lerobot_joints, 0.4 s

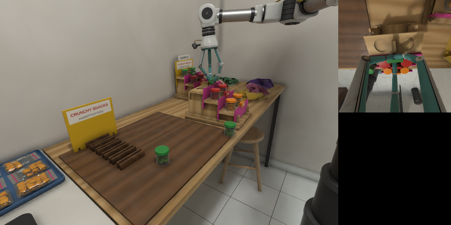R joints 82 59 -80 87 -92 97 -32, 521 -331 190, -10 0 -100, -51 -86 5, 6, tips 0 -8 198, 6 -1 197, -13 8 199. Torso joints 413. Base. Camera 103 471 370, 62 -70 -36, -76 -64 -6
{"j1.pos": 81.7, "j2.pos": 59.4, "j3.pos": -80.3, "j4.pos": 86.8, "j5.pos": -92.3, "j6.pos": 96.6, "j7.pos": -32.2, "grip.pos": 3, "thumb_x.pos": 0.0, "thumb_y.pos": -7.6, "thumb_z.pos": 197.6, "index_x.pos": 5.6, "index_y.pos": -0.9, "index_z.pos": 196.5, "middle_x.pos": -12.7, "middle_y.pos": 7.9, "middle_z.pos": 199.4, "t1.pos": 412.6, "forward.pos": 0.0, "left.pos": 0.0, "turn_left.pos": 0.0}

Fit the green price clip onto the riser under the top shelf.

{"j1.pos": 80.7, "j2.pos": 58.9, "j3.pos": -80.6, "j4.pos": 85.5, "j5.pos": -92.3, "j6.pos": 96.1, "j7.pos": -31.0, "grip.pos": 2, "thumb_x.pos": 0.0, "thumb_y.pos": 4.8, "thumb_z.pos": 193.2, "index_x.pos": -8.6, "index_y.pos": -5.0, "index_z.pos": 190.7, "middle_x.pos": 4.9, "middle_y.pos": -9.3, "middle_z.pos": 190.3, "t1.pos": 412.6, "forward.pos": 0.0, "left.pos": -0.1, "turn_left.pos": 0.0}
